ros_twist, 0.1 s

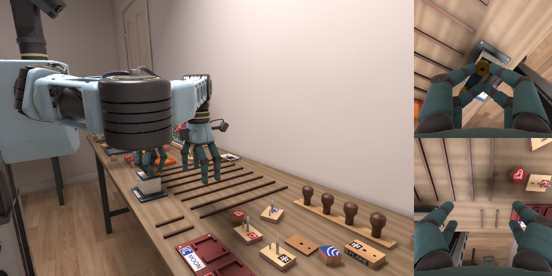R 392 -272 126, -1 1 -100, 0 -100 -1, 94, tips 19 -55 131, 19 55 131, -19 55 131, -19 -55 131. L 320 -70 83, 0 0 -100, -86 -51 0, 16, tips 19 15 129, 19 -17 130, -19 -4 127, -19 5 127. Base. Camera 90 -822 357, 50 84 -22, 85 -52 -4

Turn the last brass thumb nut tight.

right_twist: {linear: {x: 0.000, y: 0.000, z: 0.000}, angular: {x: 0.00, y: 0.00, z: 0.00}}
right_gripper: {position: 0.094}
right_thumb: {thumb_x: 0.000, thumb_y: 0.000, thumb_z: 0.000}
right_index: {index_x: 0.000, index_y: 0.000, index_z: 0.000}
right_middle: {middle_x: 0.000, middle_y: 0.000, middle_z: 0.000}
right_ring: {ring_x: 0.000, ring_y: 0.000, ring_z: 0.000}
left_twist: {linear: {x: 0.011, y: 0.001, z: 0.003}, angular: {x: 0.00, y: 0.02, z: -0.71}}
left_gripper: {position: 0.002}
left_thumb: {thumb_x: 0.000, thumb_y: 0.000, thumb_z: 0.000}
left_index: {index_x: 0.000, index_y: 0.000, index_z: 0.000}
left_middle: {middle_x: 0.000, middle_y: 0.000, middle_z: 0.000}
left_ring: {ring_x: 0.000, ring_y: 0.000, ring_z: 0.000}
cmd_vel: {linear: {x: 0.000, y: 0.000}, angular: {z: 0.00}}
